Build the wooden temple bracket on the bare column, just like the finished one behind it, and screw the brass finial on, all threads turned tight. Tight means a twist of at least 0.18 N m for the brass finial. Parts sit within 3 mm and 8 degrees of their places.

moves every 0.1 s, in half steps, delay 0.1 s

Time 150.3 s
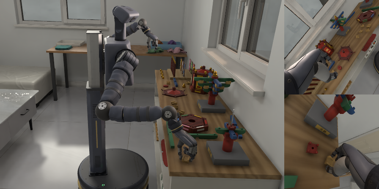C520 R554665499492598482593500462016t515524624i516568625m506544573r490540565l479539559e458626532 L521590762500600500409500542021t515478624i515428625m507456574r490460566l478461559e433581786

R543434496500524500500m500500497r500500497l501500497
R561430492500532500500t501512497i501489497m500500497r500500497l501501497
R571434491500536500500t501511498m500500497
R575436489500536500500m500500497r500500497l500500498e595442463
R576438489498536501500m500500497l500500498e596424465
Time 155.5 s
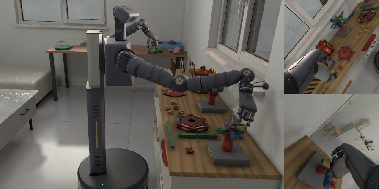C520 R618623513480598499508501400034t515513624i515580625m507544569r490541560l478540555e549595556 L521590762500600500409500542021t515478624i515428625m507456574r490460566l478461559e433581786

R521470542499464498500l500500502
R529512555501464497500r500501503
R527540561501464497500r500500502
R516550560501464497500l500500502
R502550563503464497500
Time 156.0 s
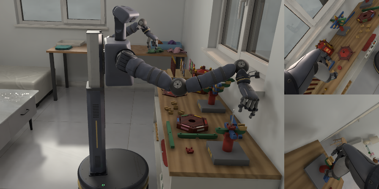C520 R624622526484598493541500409035t515512624i515581625m507544574r490540565l478540557e546605555 L521590762500600500409500542021t515478624i515428625m507456574r490460566l478461559e433581786

R489542567503464497500e462556481
R479536568503464497500l501499501e456552477
R473532570503464497500
R469528570503464497500
R467526570504464499500
